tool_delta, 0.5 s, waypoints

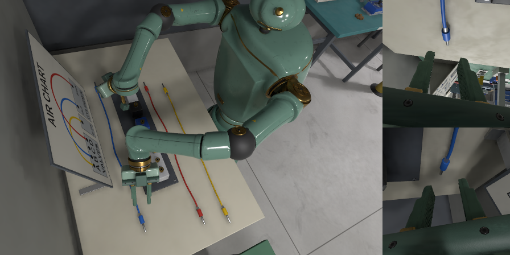R -215 791 623, -52 73 45, -66 -1 -75, 35. L -19 795 183, 11 73 -67, 98 1 18, 33. Base. Camera 875, 15 85 50, 98 -18 0

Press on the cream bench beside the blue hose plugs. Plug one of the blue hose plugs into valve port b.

R493498548 L500498540 B500500500
